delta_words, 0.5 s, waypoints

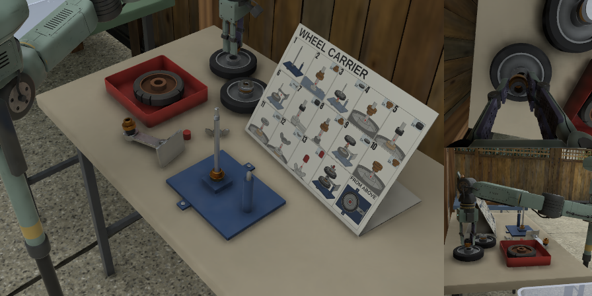R 38 835 1413, 0 100 0, -59 0 -81, 32. Base. Camera 915, 0 66 75, 100 0 0

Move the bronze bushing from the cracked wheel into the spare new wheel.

R left 2 down 21 near 5 tipaway 0 close 32 B500500500
